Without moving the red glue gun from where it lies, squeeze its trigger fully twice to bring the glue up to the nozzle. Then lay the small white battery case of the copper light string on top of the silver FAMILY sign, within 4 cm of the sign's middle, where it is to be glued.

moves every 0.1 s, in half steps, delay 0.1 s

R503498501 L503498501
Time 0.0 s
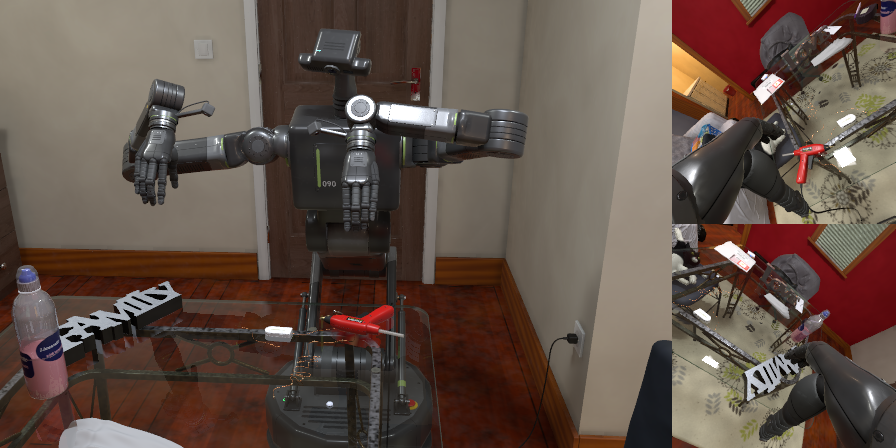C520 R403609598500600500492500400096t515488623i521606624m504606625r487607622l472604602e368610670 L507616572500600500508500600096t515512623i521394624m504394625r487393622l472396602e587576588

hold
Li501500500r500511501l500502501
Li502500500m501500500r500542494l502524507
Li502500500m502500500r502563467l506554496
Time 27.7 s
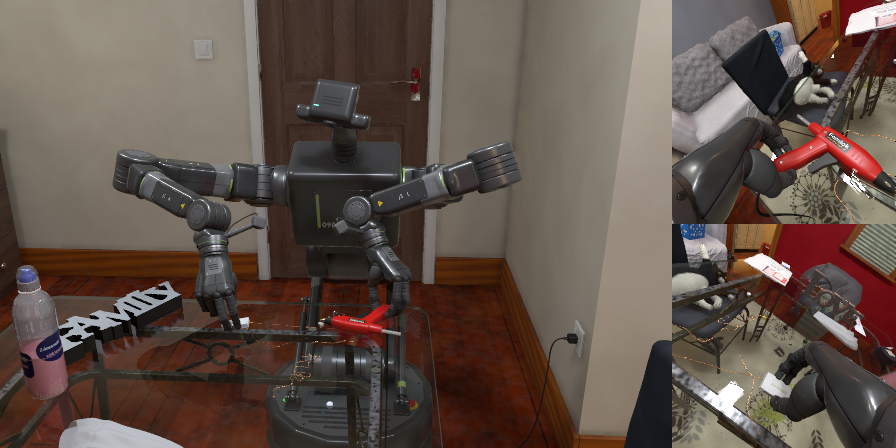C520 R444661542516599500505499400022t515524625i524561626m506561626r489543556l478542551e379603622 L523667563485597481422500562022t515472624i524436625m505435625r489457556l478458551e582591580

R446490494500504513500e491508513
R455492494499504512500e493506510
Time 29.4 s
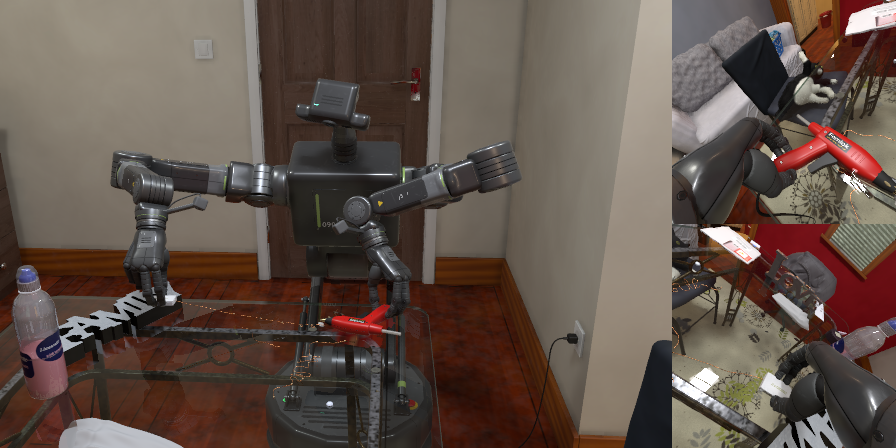C520 R406649547504600499497499400022t515524625i524561626m506561626r489543556l478542551e370608642 L523667564485597481422500562022t515472624i524436625m505435625r489457556l478458551e582591580

R426488521502504504500
R429492522t500515497
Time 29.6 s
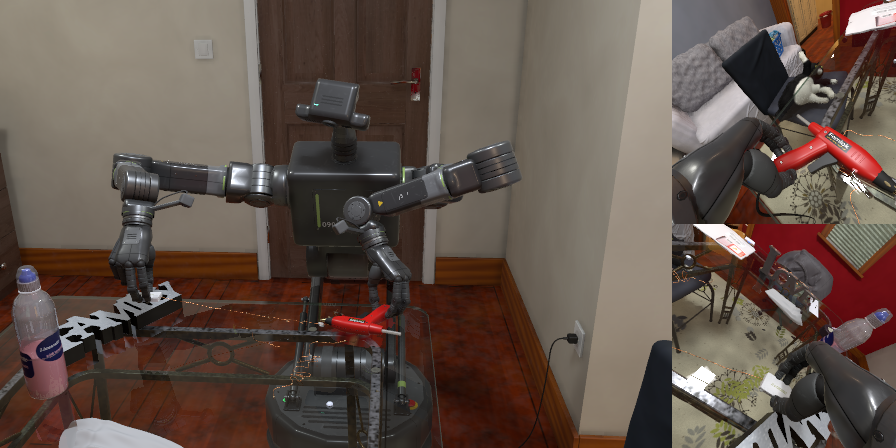C520 R398647549503600499497499400022t515524625i524561626m506561626r489543556l478542551e369610646 L523667564485597481422500562022t515472624i523436625m505435625r489457556l478458551e582591580

R427500523501504502500
R426508521499502503500
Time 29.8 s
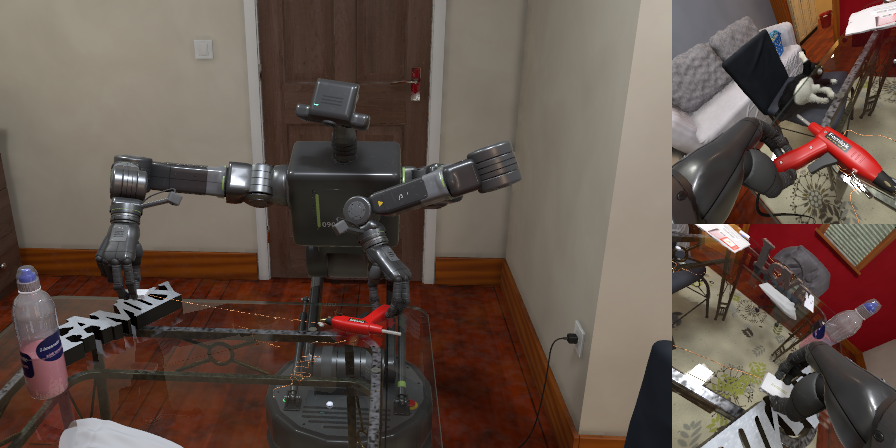C520 R391647551503600499496499400022t514524625i524561626m506561626r489543556l478542551e368612649 L524667564485597481422500562022t515472624i523436625m505436625r489457556l478458551e582591580

R434524520500502504500
R446538517500504504500
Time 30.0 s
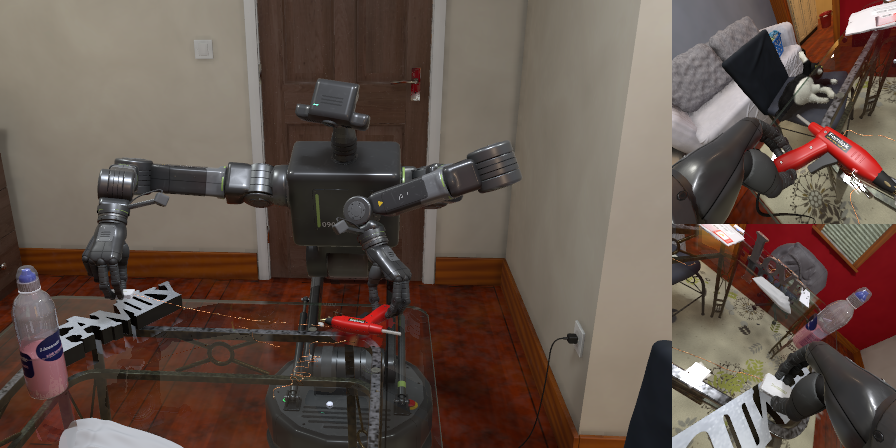C520 R383649553502600499495499400022t514524625i524561626m506561626r489543556l478542551e367615652 L523667564485597481422500562022t515472624i523436625m505435625r489457556l478458551e582591580

R472544511
R495542504501502502500
